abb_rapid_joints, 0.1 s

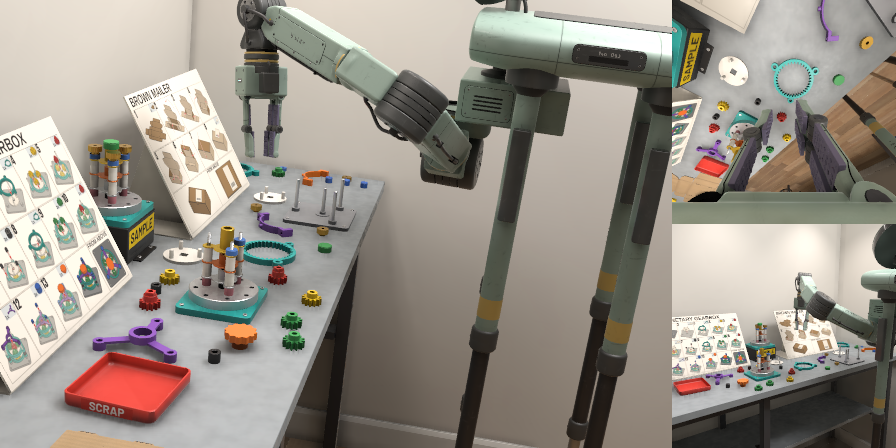R joints -86 112 65 108 64 114 20, 564 208 210, -12 15 -98, -77 -64 -1, 29. Torso joints 577. Base. Camera 110 1742 600, 18 -93 -31, -97 -22 10
MoveAbsJ [-85.8,112.2,65.3,108.3,64.4,114.4,20.3], vmax, fine, tool0;
g_MoveTo 29.1;
Set_torso [577.0];
Set_base [0.0,0.0,0.0];

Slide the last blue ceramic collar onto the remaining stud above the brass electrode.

MoveAbsJ [-80.6,113.7,66.5,108.9,60.0,112.8,4.1], vmax, fine, tool0;
